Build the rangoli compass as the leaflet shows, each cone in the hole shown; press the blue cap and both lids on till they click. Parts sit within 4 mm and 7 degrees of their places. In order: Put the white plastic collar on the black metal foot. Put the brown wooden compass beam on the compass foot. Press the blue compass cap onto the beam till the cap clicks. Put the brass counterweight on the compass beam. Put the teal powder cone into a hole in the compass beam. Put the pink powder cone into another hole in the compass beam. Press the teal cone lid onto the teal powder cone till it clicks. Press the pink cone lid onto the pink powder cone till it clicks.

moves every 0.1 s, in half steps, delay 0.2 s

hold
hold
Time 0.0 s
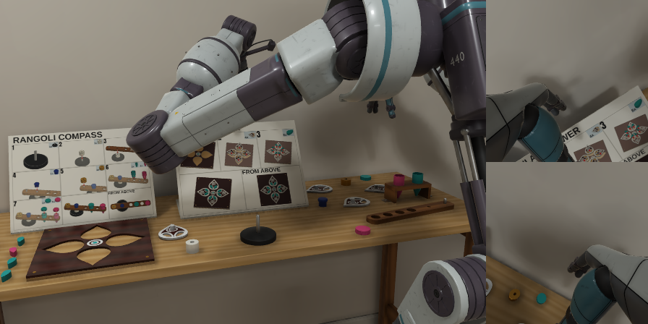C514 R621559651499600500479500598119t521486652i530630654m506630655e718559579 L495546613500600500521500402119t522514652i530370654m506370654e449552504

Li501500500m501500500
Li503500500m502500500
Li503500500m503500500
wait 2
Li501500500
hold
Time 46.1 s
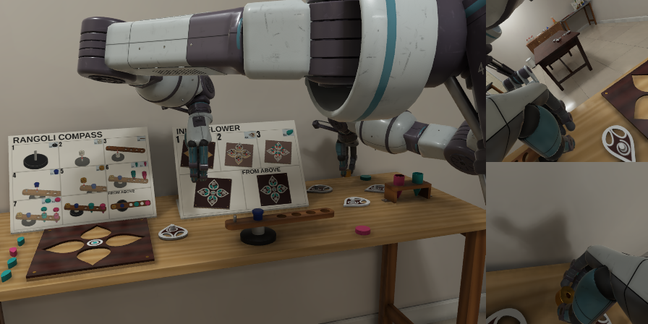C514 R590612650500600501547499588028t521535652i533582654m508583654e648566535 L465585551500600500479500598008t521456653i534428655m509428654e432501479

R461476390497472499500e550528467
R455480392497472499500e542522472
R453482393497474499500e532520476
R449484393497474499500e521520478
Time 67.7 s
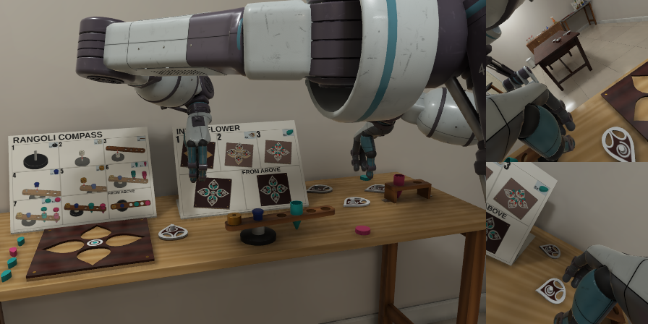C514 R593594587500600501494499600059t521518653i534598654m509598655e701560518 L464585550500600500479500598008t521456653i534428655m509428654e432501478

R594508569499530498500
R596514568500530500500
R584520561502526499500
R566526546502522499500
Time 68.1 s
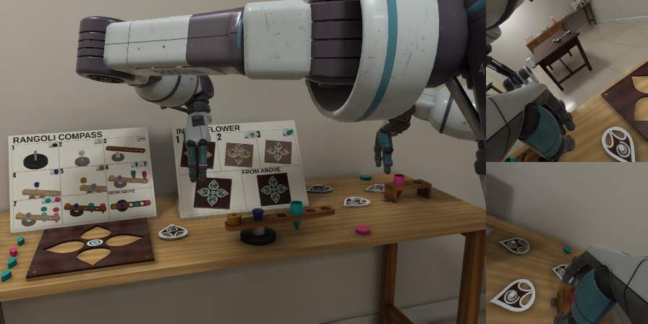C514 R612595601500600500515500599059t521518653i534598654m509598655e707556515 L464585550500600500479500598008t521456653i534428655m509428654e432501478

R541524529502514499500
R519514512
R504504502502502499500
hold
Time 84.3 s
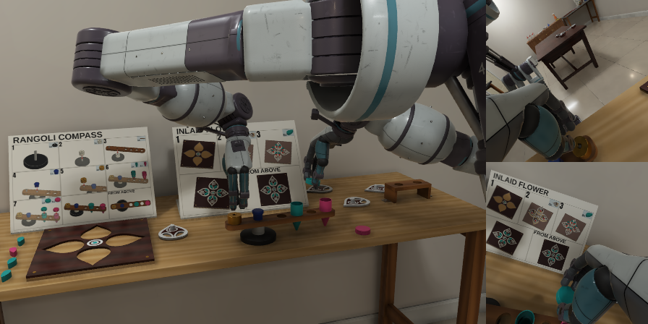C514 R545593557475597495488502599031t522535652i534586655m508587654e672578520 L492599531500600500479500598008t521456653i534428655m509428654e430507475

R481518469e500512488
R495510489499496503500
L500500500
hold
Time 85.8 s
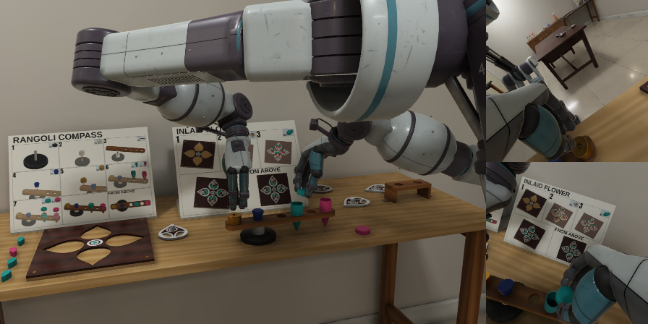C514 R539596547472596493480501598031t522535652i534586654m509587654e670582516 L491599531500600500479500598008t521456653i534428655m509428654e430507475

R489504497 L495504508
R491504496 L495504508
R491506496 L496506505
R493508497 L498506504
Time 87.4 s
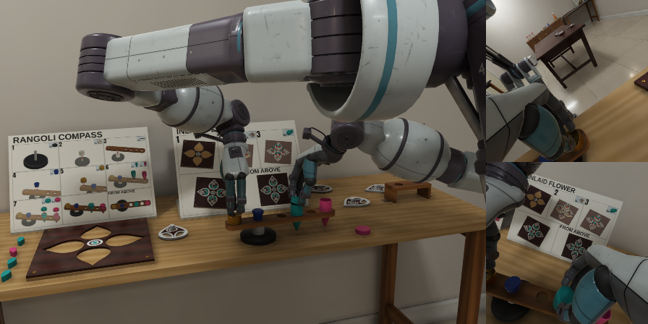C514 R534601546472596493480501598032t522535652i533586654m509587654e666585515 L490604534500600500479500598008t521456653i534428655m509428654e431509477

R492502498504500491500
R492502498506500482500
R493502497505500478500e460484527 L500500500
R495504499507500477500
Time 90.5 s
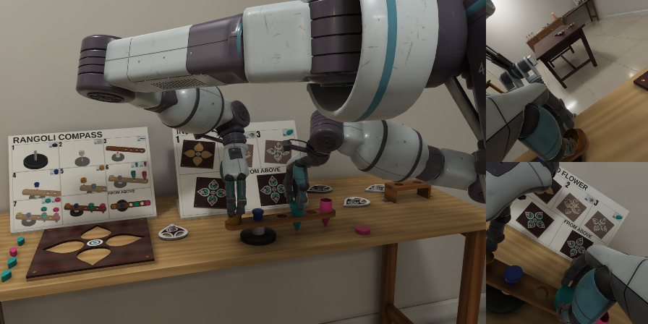C514 R533604545495600501480498598032t523534652i534587654m509588654e654582521 L490604534500600500479500598017t522461653i534423655m509425654e432509477

Rt500500499i500501500
Rt500498500i500503500m500503500
Rt500496500i499505500m500504500
Ri500504500m500504500
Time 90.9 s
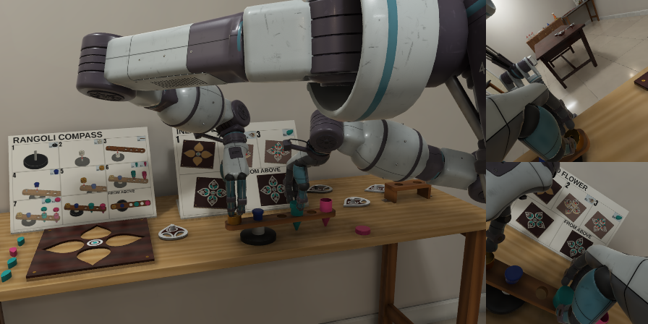C514 R533604545495600501480498598036t523532652i534588654m509589654e653582521 L490604534500600500479500598015t522460653i534425655m509425654e432509477

Rt500495500i500501500m500502500
R500496500t499495501i500501500
R502470499t499492501i500504500m500504500e495488515
R507440500t499490501i500508501m500507501e492478526 Li500503500m500501500
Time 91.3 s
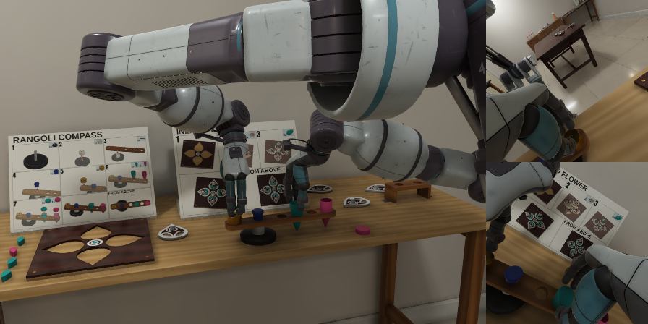C514 R533604545495600501480498598044t522528652i534593654m510593654e653582521 L490604534500600500479500598015t522460653i534425655m509425654e432509477

R529420501t500491500e507472526 Li500501500m500499500
R556422499499500498500t500494500i500504500e529472520 Lt500495499i500504499m500503499
R583444498500500496500e561474507 Lt499500500i500502499m500501500
R600468499e586480494 Lt499500500i500501500m500499500
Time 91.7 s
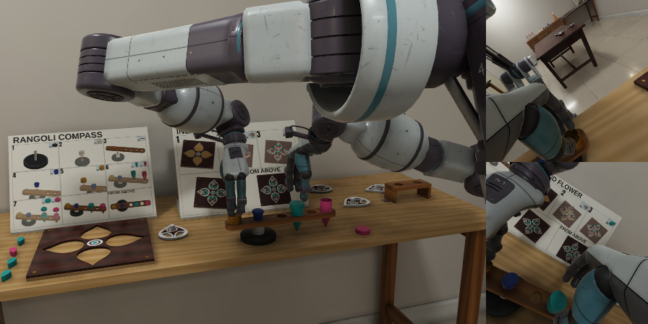C514 R535594545494600501480498598061t521518653i534599655m510599655e653579524 L490604534500600500479500598014t522460653i534426655m509425654e432509477

R609488501498500497500e604482483 Lt500494498i499503499m500502499
R609502501498500497500e611484474 Lt501486496i499507498m499506497
R603522500e612484464 Lt502483495i499508497m499508497
R593546499498500497500e610488454 Li499506498
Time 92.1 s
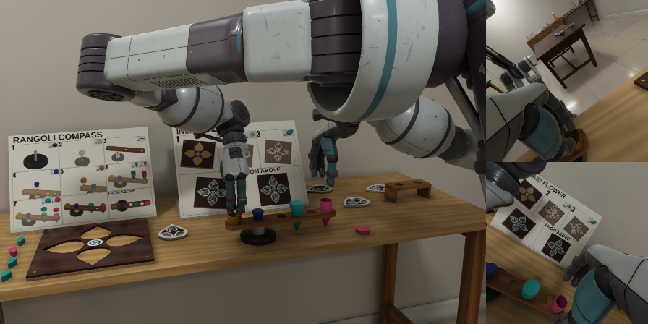C514 R554586544496600501480498598064t521515653i534601654m510600655e670574523 L490604534500600500479500598010t521457652i533428654m509426654e432509477

R573572500498500497500e593496448 Lt499509504i501495502m501496503
R551590499e571504447 Lt499509503i501496502m501495503
R534604498498500497500e550512451 Lt499509503i501495501
R523602500e537514456
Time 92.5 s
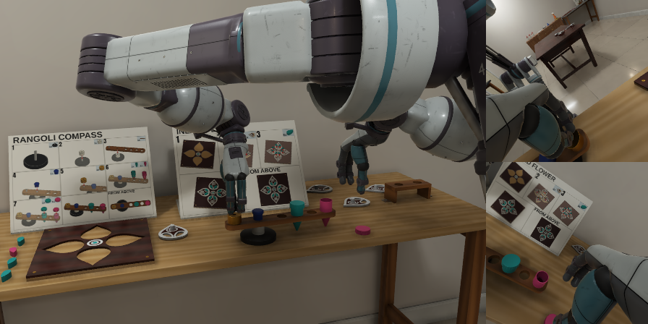C514 R574596544498600500479500598064t521515653i534601654m510600655e694572512 L490604534500600500479500598000t522450651i533431654m509430653e432509477

R517586501501500497500 Li500499500
R512566500
R506536499
R502514499
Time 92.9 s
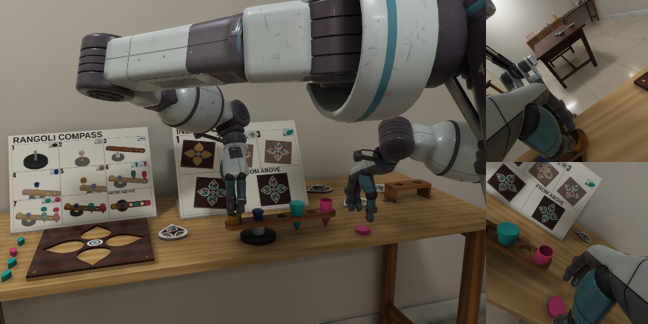C514 R578614544500600499479501598065t521515653i534601654m510600655e699575506 L490604534500600500479500598007t521456653i534428654m509428654e432509477

hold
hold
hold
R498510497503500501500
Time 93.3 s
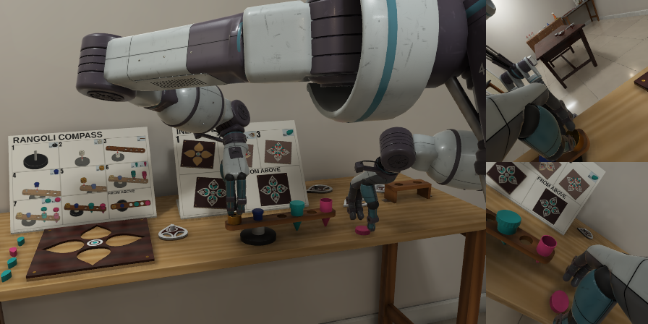C514 R579618544500600499479501598065t521515653i534601654m510600655e700576504 L490604534500600500479500598008t521456653i534428654m509428654e432509477

R497522495505500501500t500503500i500498500m499497499
R497530495t500506500i500495500m499495499
R499528498i500495500m500495500
R500520500t500502500i500499500m500499500
Rt500509499i500496500m500496499
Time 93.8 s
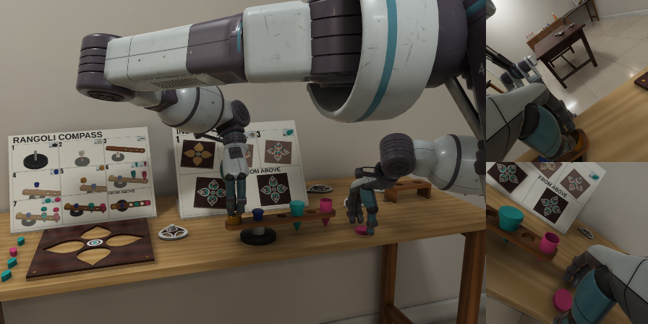C514 R579622544500600502479498598060t521518653i534599654m509598654e700577502 L490604534500600500479500598008t521456653i534428654m509428654e432509477

Rt500499500i500500501m500499500
Rt500505500i500497500m500497500
Rt501513498i499492499m500493499
Rt502525495i499486498m500487497
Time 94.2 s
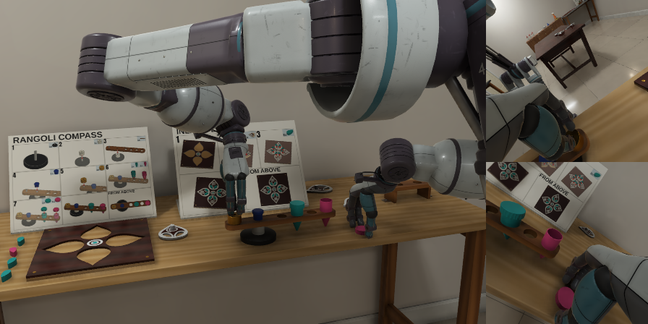C514 R579624544499600502479498598051t522523653i534595655m509593654e700578501 L490604534500600500479500598008t521456653i534428654m509428654e432509477

Rt502529493i499486497m500487496
Ri499490498m500492498
hold
Rt503528493i499492499m499492499
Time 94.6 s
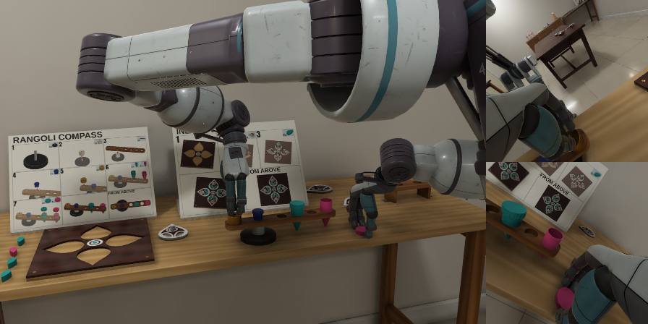C514 R579624542499600502479498598036t521527653i533584653m509583652e700578500 L490604533500600500479500598008t521456653i534428654m509428654e432509477

Rt503529493i499491499
hold
R500498507t503530492
R500474507501500502500i500493498e505486511
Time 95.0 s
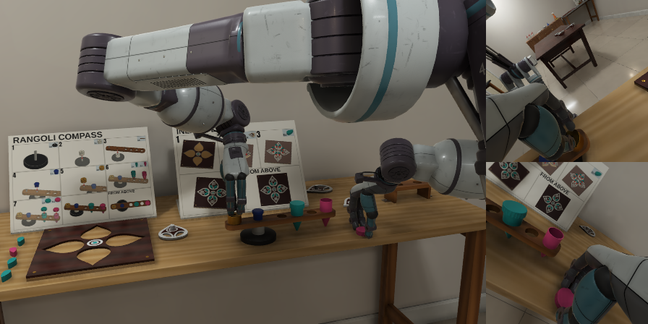C514 R579624543500600501479499598033t521527653i533581653m508581652e700578501 L490604533500600500479500598008t521456653i534428654m509428654e432509477

R496444509499500505500e507478519
R489418513497500511500t502526492i499490497m500490496e502476527
R478412514495500515500e493482527
R462414523495498515500e479486534
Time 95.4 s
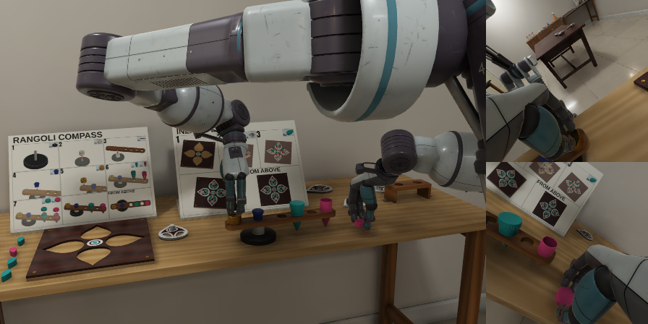C514 R578617544497600501479498598032t522532653i534584654m508584654e701576503 L490604534500600500479500598008t521456653i534428654m509428654e432509477

R448422534495498515500e462492537
R440436539493500516500e451498539
R438448540495500515500e451502535
R446476535497500514500e461506521
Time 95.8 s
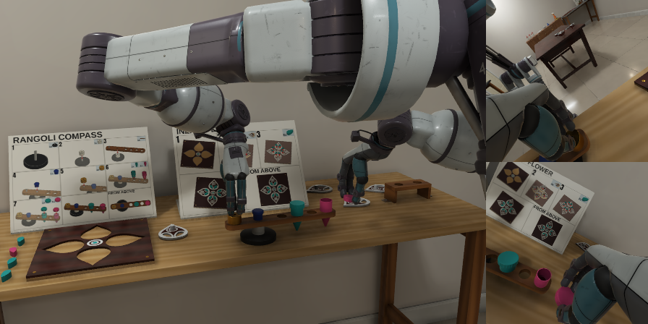C514 R568599550485599497479500598032t522532652i534584654m508584653e694573511 L490604534500600500479500598008t521456653i534428654m509428654e432509477

R460502527497500511500t501524494
R480514513
hold
hold
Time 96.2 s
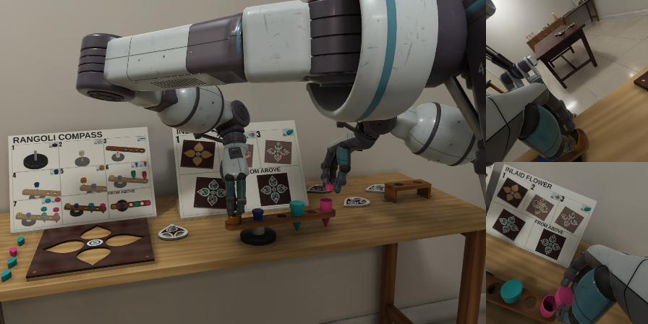C514 R559596556478597494479501598032t522532653i534584654m508584653e689574514 L490604534500600500479500598008t521456653i534428654m509428654e432509477

hold
R498502497
R496502493502500499500
R495502491
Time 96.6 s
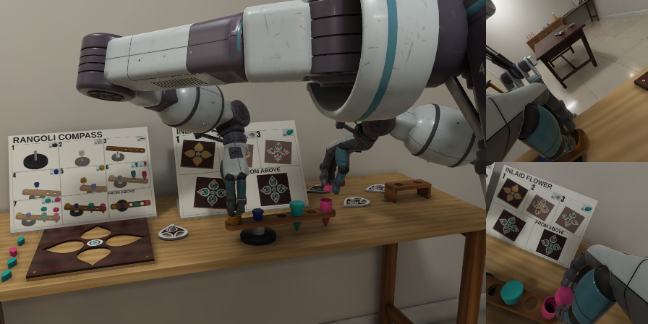C514 R559597556478597495479500598032t521531653i534584654m508584653e688574514 L490604534500600500479500598008t521456653i534428654m509428654e432509477

R495502491503502498500
R492502491
R492504491502500499500
R493506493
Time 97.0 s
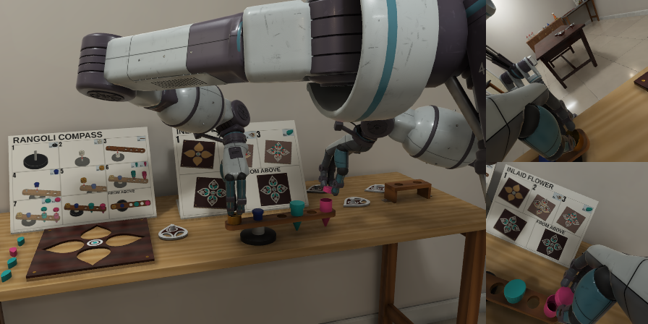C514 R558597554479598497480499598032t521531653i534584654m508584653e687575514 L490604534500600500479500598008t521456653i534428654m509428654e432509477

R494508494502500499500
R495510496
R498512497t502524493m500488495
R499512498
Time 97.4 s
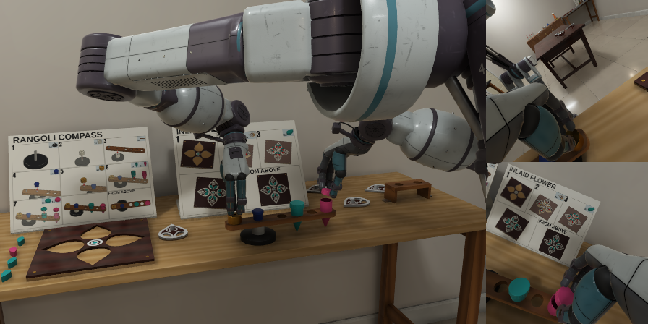C514 R557598553479598497480498598032t521531653i534584654m508584653e685577514 L490604534500600500479500598008t521456653i534428654m509428654e432509477

R499512498
R500510500
R500510500
R500508500
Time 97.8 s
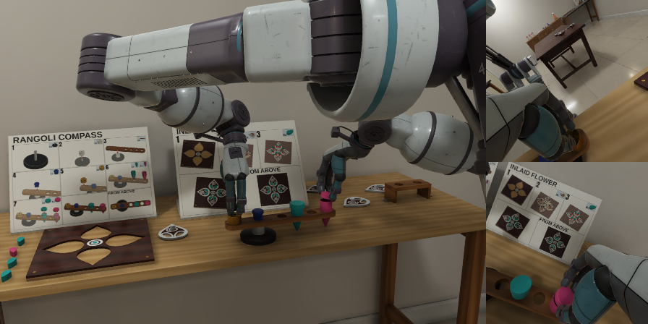C514 R556601552479598497480498598032t522531653i534584654m508583653e685578513 L490604534500600500479500598008t521456653i534428654m509428654e432509477

R497506499
R495502499
R493500497
R493500497502500499500
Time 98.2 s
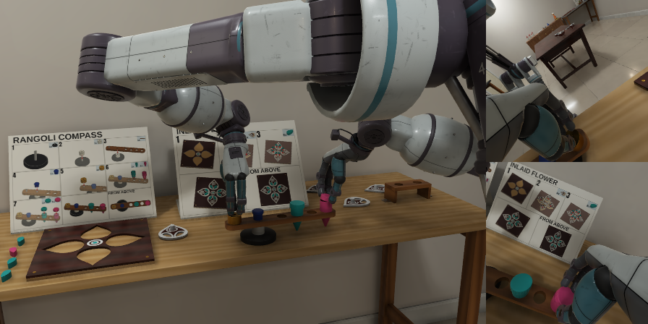C514 R556602552479598497480498598032t522531653i534584654m508583653e685578512 L490604534500600500479500598008t521456653i534428654m509428654e432509477

R495500499502500496500
R495502499504500491500
R492502498506500482500e468494524
R492504498507500477500
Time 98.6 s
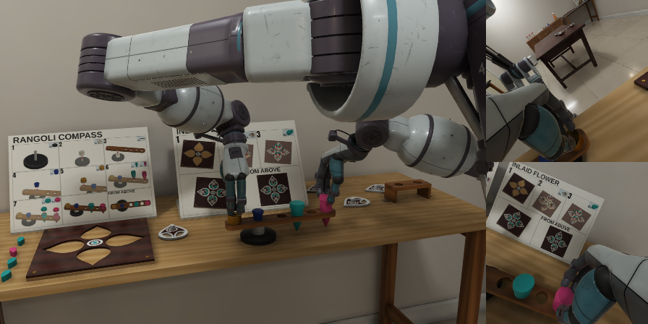C514 R555602552481598499480498598032t522531653i534584654m508583653e684579512 L490604534500600500479500598008t521456653i534428654m509428654e432509477

R495502499507500477500
R496504498505500481500
R500504500505500485500
R500504500504500491500
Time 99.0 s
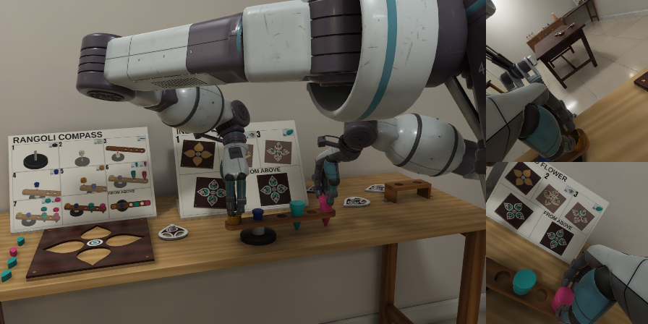C514 R554603552495600503479496598032t522531653i534584654m508583653e677578517 L490604534500600500479500598008t521456653i534428654m509428654e432509477

hold
R500500500499500498500
hold
hold
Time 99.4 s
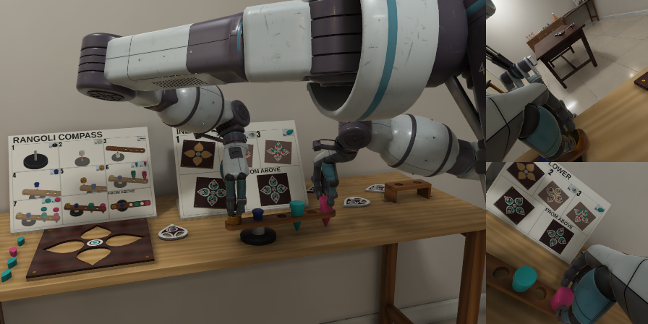C514 R554604552501600505479495598032t522531653i534584654m508583653e673578519 L490604534500600500479500598008t521456653i534428654m509428654e432509477

R499500503
R499502505498500501500
R499504505 L501504497
R501506502 L499510498
